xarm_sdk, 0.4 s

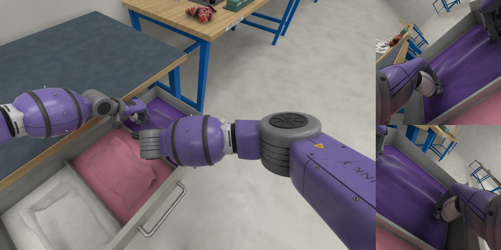R 461 61 716, 0 -6 -100, 85 -52 3, 0, tips 16 41 123, 23 53 125, 4 51 124, -12 48 122. L 565 237 715, 4 1 -100, -81 59 -3, 0, tips 15 -40 124, 19 -53 125, 4 -51 124, -13 -49 122. Base. Head 6 54. Camera 166 7 1278, 58 6 -81, 10 -99 0
right.set_servo_cartesian([461.1, 60.8, 715.6, 178.4, 2.9, 58.7])
right.set_gripper_position(0)
right.move_thumb(15.8, 40.9, 123.1)
right.move_index(22.6, 53.0, 125.2)
right.move_middle(3.7, 51.1, 123.6)
right.move_ring(-12.3, 48.3, 122.1)
left.set_servo_cartesian([565.3, 236.8, 715.2, -178.3, 2.0, -126.3])
left.set_gripper_position(0)
left.move_thumb(14.6, -40.1, 123.5)
left.move_index(19.0, -53.2, 124.8)
left.move_middle(4.1, -50.8, 123.7)
left.move_ring(-12.9, -48.8, 122.0)
base.move(0.0, 0.0, 0.0)
head.move(5.8, 54.4)

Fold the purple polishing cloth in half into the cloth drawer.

right.set_servo_cartesian([465.1, 56.8, 734.2, 178.4, 3.0, 58.7])
right.move_thumb(17.8, 62.6, 113.1)
right.move_index(20.0, 39.2, 119.0)
right.move_middle(4.1, 47.3, 121.8)
right.move_ring(-12.3, 47.9, 122.0)
left.set_servo_cartesian([570.5, 233.4, 734.9, -178.3, 2.1, -126.3])
left.move_thumb(17.9, -63.0, 113.4)
left.move_index(20.0, -38.3, 118.9)
left.move_middle(4.5, -47.0, 121.7)
left.move_ring(-12.8, -47.8, 122.0)
base.move(0.2, -0.1, 0.0)
